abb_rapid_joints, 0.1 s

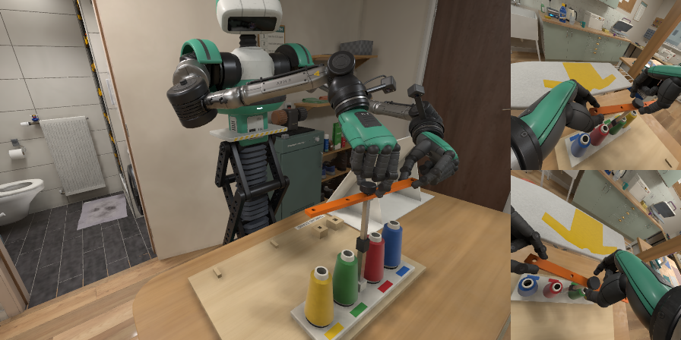R joints 71 28 -66 79 38 -84 62, 619 -147 270, -1 0 -100, 95 -32 -1, 21, tips 16 22 124, 15 71 125, 6 44 67, -10 41 59, -21 40 53. L joints 61 18 -58 54 100 -40 15, 638 -31 253, -16 -80 -58, -98 20 0, 4, tips 15 -34 124, 16 -61 126, 7 -45 63, -10 -43 56, -22 -42 51. Torso joints 428. Base. Camera 842 -545 464, -78 51 -36, 56 83 -5
T_ROB_R: MoveAbsJ [71.0,28.5,-65.9,79.0,37.9,-84.1,62.5], vmax, fine, tool0;
T_ROB_R: g_MoveTo 20.8;
T_ROB_R: Set_thumb [16.0,22.1,124.1];
T_ROB_R: Set_index [14.8,71.4,125.2];
T_ROB_R: Set_middle [6.3,44.5,67.1];
T_ROB_R: Set_ring [-9.8,41.4,59.2];
T_ROB_R: Set_little [-21.1,39.9,52.7];
T_ROB_L: MoveAbsJ [61.3,18.2,-58.4,54.2,99.9,-39.9,15.0], vmax, fine, tool0;
T_ROB_L: g_MoveTo 4.3;
T_ROB_L: Set_thumb [15.3,-33.7,124.1];
T_ROB_L: Set_index [15.6,-61.0,125.6];
T_ROB_L: Set_middle [6.6,-45.1,62.7];
T_ROB_L: Set_ring [-10.2,-42.7,55.5];
T_ROB_L: Set_little [-22.0,-42.1,51.0];
Set_torso [428.3];
Set_base [0.0,0.0,0.0];

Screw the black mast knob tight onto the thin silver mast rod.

T_ROB_R: MoveAbsJ [69.0,34.3,-62.9,80.6,50.3,-70.3,34.1], vmax, fine, tool0;
T_ROB_R: g_MoveTo 21.0;
T_ROB_R: Set_thumb [15.1,21.4,124.1];
T_ROB_R: Set_index [14.8,72.3,125.2];
T_ROB_R: Set_middle [6.3,43.5,72.1];
T_ROB_R: Set_ring [-9.8,40.4,64.2];
T_ROB_R: Set_little [-21.3,39.4,55.9];
T_ROB_L: MoveAbsJ [61.3,18.1,-58.4,54.1,100.0,-40.0,14.9], vmax, fine, tool0;
T_ROB_L: g_MoveTo 0.0;
T_ROB_L: Set_thumb [16.2,-50.6,118.1];
T_ROB_L: Set_index [18.3,-44.4,119.8];
T_ROB_L: Set_middle [6.6,-45.2,62.7];
T_ROB_L: Set_ring [-10.3,-42.9,55.2];
T_ROB_L: Set_little [-21.6,-42.0,51.0];
Set_base [0.2,0.0,0.0];
